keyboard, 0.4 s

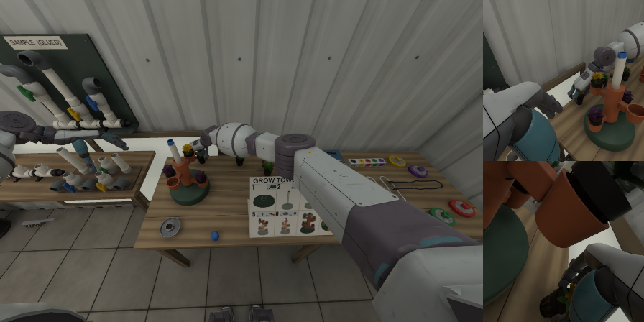R -253 729 676, 6 97 25, -97 0 24, 45, tips 21 25 154, 30 91 155, 5 89 155. L -560 503 461, 38 90 -20, -47 0 -88, 119, tips 22 14 152, 30 -130 154, 6 -130 154. Base. Camera 786, 0 75 66, 100 0 0

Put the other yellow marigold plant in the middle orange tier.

R> x16 thumb 1 11 -2 index -1 -5 -2 middle 1 -3 -2
